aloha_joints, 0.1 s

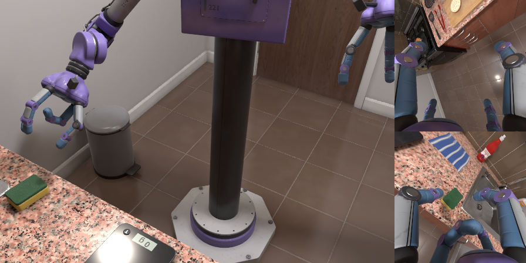R joints -4 42 129 36 -89 158, 597 -422 153, 77 -25 -59, -31 -95 0, 110, tips 0 -65 179, 54 0 179, 0 64 179, 26 0 113. L joints 29 90 137 -141 116 -89, 475 416 388, 55 20 -81, 1 -97 -24, 195, tips 0 110 179, 110 0 179, 0 -110 179, -110 0 179. Camera 1308 165 842, -75 -17 -63, -23 97 0
[0.499, 1.572, 2.394, -2.461, 2.028, -1.548, 1.00, 0.000, 0.110, 0.179, 0.110, 0.000, 0.179, 0.000, -0.110, 0.179, -0.110, 0.000, 0.179, -0.074, 0.725, 2.256, 0.630, -1.545, 2.763, 0.56, 0.000, -0.065, 0.179, 0.054, 0.000, 0.179, 0.000, 0.064, 0.179, 0.026, 0.000, 0.113]

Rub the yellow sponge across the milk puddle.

done
